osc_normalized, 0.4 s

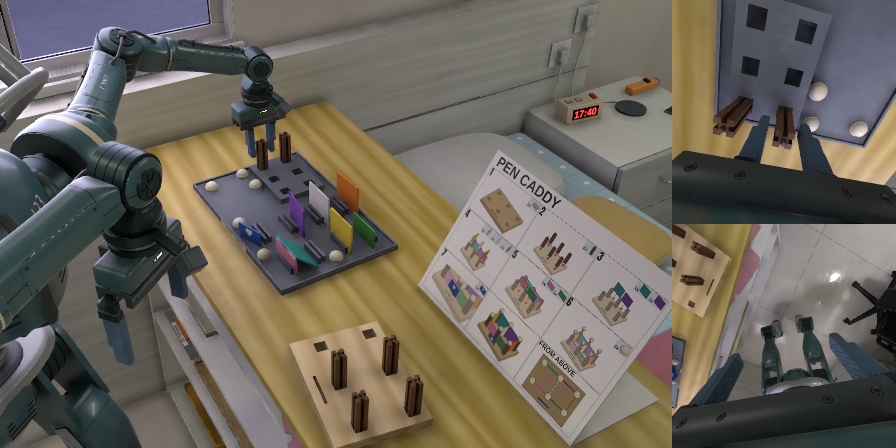R 352 -27 332, 0 0 -100, 0 -100 0, 110. L 99 750 73, 1 1 -100, -59 -81 -1, 37. Base. Camera 799 -563 980, -29 74 -60, 93 37 1

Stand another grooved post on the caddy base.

[0.000, 0.000, 0.000, 0.000, 0.000, 0.000, -1.00, 0.000, 0.001, -0.003, 0.000, 0.000, 0.000, 1.00, 0.000, 0.000, 0.000]
